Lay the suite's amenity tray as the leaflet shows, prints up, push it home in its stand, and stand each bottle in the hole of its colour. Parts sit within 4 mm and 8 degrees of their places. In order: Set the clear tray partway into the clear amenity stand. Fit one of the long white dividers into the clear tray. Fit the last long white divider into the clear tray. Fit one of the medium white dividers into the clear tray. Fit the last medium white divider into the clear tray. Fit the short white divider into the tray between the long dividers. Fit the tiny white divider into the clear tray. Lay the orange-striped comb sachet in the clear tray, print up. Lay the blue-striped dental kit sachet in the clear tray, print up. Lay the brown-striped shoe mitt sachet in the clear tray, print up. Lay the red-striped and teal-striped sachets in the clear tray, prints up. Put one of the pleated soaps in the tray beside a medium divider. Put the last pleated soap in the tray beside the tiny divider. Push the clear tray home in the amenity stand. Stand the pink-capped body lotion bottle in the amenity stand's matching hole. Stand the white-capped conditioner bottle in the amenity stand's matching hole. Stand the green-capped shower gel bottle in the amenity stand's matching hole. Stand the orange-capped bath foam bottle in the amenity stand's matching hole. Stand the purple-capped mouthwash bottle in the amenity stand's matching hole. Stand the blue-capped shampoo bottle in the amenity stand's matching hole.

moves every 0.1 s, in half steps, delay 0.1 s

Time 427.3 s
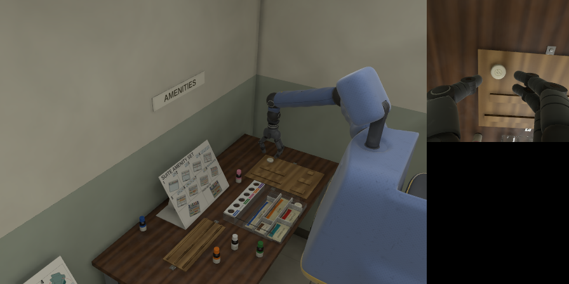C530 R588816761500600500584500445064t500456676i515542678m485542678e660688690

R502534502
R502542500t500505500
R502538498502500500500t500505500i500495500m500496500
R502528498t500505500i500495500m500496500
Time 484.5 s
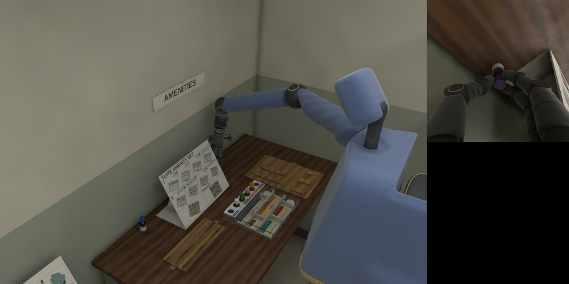C530 R501806733484598490522494403013t500482677i515518678m485518678e603684684

R554438460500482498500
R577472440498472498500t500508497i500492497m500494498
R588494433498468498500t500509496
R588498431498466498500t500510496i500491497m500493498e577486515
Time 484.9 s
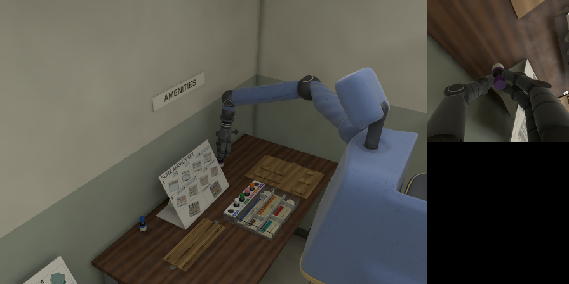C530 R516798723486598488539494408013t500483676i515518678m485518678e622677689

R588498431498466498500e573484510
R586496429498466498500t500509497
R588496431500466498500
R588498431500464496500
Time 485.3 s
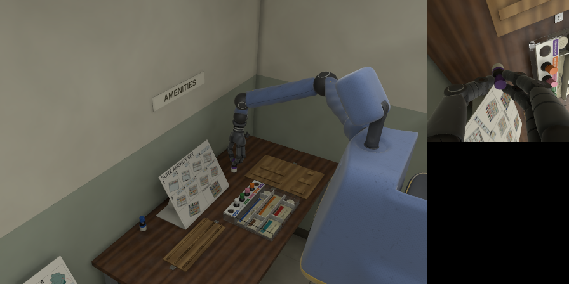C530 R534798709490599486560495420013t500483676i515518678m485518678e640674691

R590498431498466496500
R586498431498466498500e562496497
R580498439498470498500e558494497
R569498446500474498500
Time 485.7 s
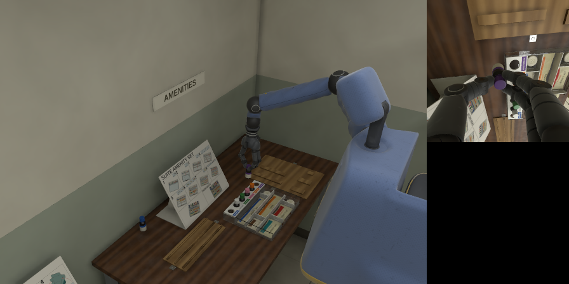C530 R553798695495599485577494437013t500483677i515518678m485518678e656672690

R547506462500482498500
R528512476498488498500
R511510489t500508497i500493498m500495498
Rt500506497i500494498m500496498
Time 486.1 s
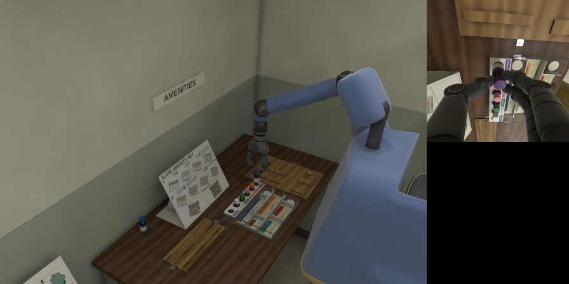C530 R560800690497599485583494445013t500483677i515518678m485518678e661673690

hold
R502496496
R502498496t500507498m500496499
R502506498
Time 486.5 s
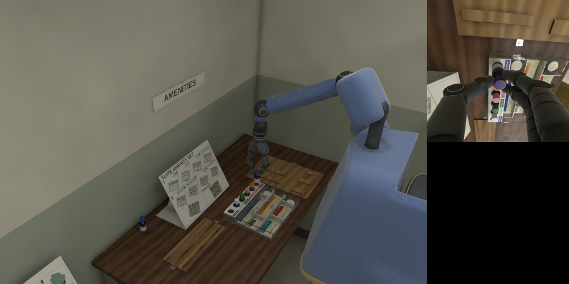C530 R560800690497599484583493445013t500482676i515518678m485518677e661673690

R502518498500500498500
R502526498
R500530498
R500536498
